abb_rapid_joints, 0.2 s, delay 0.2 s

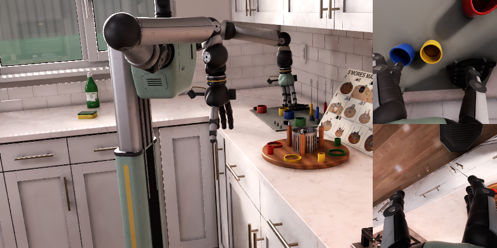R joints 157 74 -146 140 -84 17 59, 338 -357 193, 0 0 -100, 0 100 0, 126, tips 0 -75 145, 23 74 147, 0 74 147, -23 74 147. L joints 113 78 -126 84 -73 6 19, 464 592 74, 6 0 -100, -24 97 -1, 126, tips 0 76 145, 23 -100 131, 0 -74 147, -23 -102 129. Torso joints 824. Base. Camera 661 -1651 573, -30 92 -26, 95 30 -7
T_ROB_R: MoveAbsJ [156.5,73.8,-146.3,140.0,-84.3,16.5,58.7], vmax, fine, tool0;
T_ROB_R: g_MoveTo 126.1;
T_ROB_R: Set_thumb [0.0,-75.3,145.1];
T_ROB_R: Set_index [23.0,73.7,146.7];
T_ROB_R: Set_middle [0.0,73.7,146.7];
T_ROB_R: Set_ring [-23.0,73.7,146.7];
T_ROB_L: MoveAbsJ [112.5,77.8,-125.9,83.6,-73.4,5.9,19.0], vmax, fine, tool0;
T_ROB_L: g_MoveTo 126.1;
T_ROB_L: Set_thumb [0.0,75.7,144.9];
T_ROB_L: Set_index [23.0,-100.5,131.1];
T_ROB_L: Set_middle [0.0,-74.0,146.7];
T_ROB_L: Set_ring [-23.0,-102.4,129.4];
Set_torso [824.3];
Set_base [0.0,0.0,0.0];

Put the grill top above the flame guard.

T_ROB_R: MoveAbsJ [156.6,73.9,-146.3,140.1,-84.4,16.5,58.7], vmax, fine, tool0;
T_ROB_R: Set_index [23.0,73.6,146.8];
T_ROB_R: Set_middle [0.0,73.6,146.8];
T_ROB_R: Set_ring [-23.0,73.6,146.8];
T_ROB_L: MoveAbsJ [101.8,67.0,-126.5,52.6,-70.3,19.3,17.7], vmax, fine, tool0;
T_ROB_L: g_MoveTo 126.0;
T_ROB_L: Set_thumb [0.0,75.6,145.0];
T_ROB_L: Set_index [23.0,-103.5,128.1];
T_ROB_L: Set_middle [0.0,-73.5,146.6];
T_ROB_L: Set_ring [-23.0,-103.3,128.7];
Set_base [0.1,0.1,0.0];
